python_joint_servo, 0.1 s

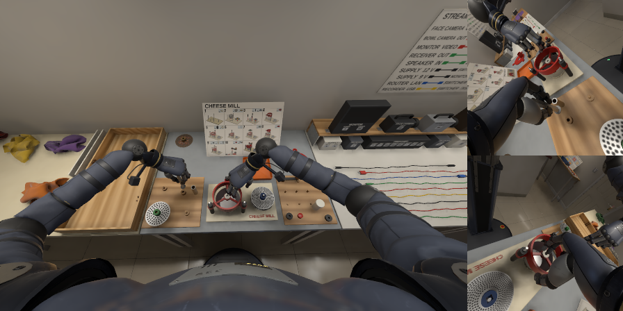R joints 40 26 -63 93 81 -78 -70, 396 -28 999, 1 0 -100, -53 85 -1, 52, tips 15 13 124, 24 80 125, 6 81 126, -10 40 66, -21 39 59. L joints 26 52 -42 98 86 -68 -64, 435 226 1006, 0 2 -100, -2 100 2, 4, tips 16 -36 124, 24 -55 125, 7 -55 125, -10 -40 60, -21 -39 54. Torso joints 923. Base. Head 0 54. Camera 123 1 1624, 58 0 -81, 0 -100 0
right.servo_j([0.702, 0.462, -1.091, 1.630, 1.414, -1.357, -1.228])
right.gripper.move(0.052)
right.move_thumb(0.015, 0.013, 0.124)
right.move_index(0.024, 0.080, 0.125)
right.move_middle(0.006, 0.081, 0.126)
right.move_ring(-0.010, 0.040, 0.066)
right.move_little(-0.021, 0.039, 0.059)
left.servo_j([0.452, 0.900, -0.738, 1.719, 1.507, -1.186, -1.117])
left.gripper.move(0.004)
left.move_thumb(0.016, -0.036, 0.124)
left.move_index(0.024, -0.055, 0.125)
left.move_middle(0.007, -0.055, 0.125)
left.move_ring(-0.010, -0.040, 0.060)
left.move_little(-0.021, -0.039, 0.054)
torso.move(0.923)
base.move(0.000, 0.000, 0.000)
head.move(0.000, 0.948)

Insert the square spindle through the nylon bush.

right.servo_j([0.705, 0.571, -1.072, 1.622, 1.497, -1.377, -1.345])
right.gripper.move(0.053)
right.move_index(0.024, 0.081, 0.125)
right.move_middle(0.007, 0.081, 0.126)
right.move_little(-0.021, 0.040, 0.059)
left.servo_j([0.506, 0.864, -0.776, 1.847, 1.408, -1.227, -0.917])
left.gripper.move(0.000)
left.move_thumb(0.016, -0.044, 0.121)
left.move_index(0.023, -0.051, 0.124)
left.move_middle(0.006, -0.050, 0.123)
left.move_ring(-0.010, -0.040, 0.058)
left.move_little(-0.021, -0.040, 0.052)
